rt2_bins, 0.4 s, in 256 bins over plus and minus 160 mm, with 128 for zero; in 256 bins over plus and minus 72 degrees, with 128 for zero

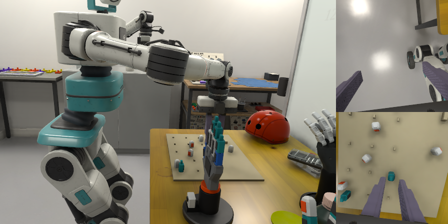R 485 -193 83, 0 1 -100, 100 -1 0, 28. L 220 380 275, 0 0 -100, 0 -100 0, 128. Base. Camera 265 -973 432, 7 95 -29, 100 -5 5

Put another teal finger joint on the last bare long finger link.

0 128 128 102 128 128 129 199 128 128 128 128 128 128 0 128 128 128
